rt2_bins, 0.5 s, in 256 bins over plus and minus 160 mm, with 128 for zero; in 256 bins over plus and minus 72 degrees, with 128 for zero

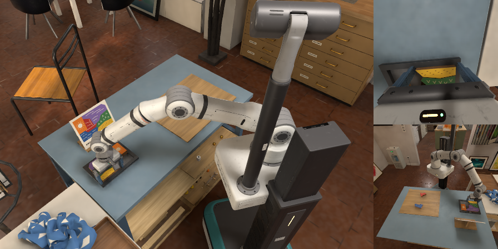R 187 683 30, 0 1 -100, -57 82 1, 108. Base. Camera -584 514 1138, 65 -15 -74, -23 -97 0

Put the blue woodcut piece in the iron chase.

0 133 124 146 128 127 127 4 128 128 128
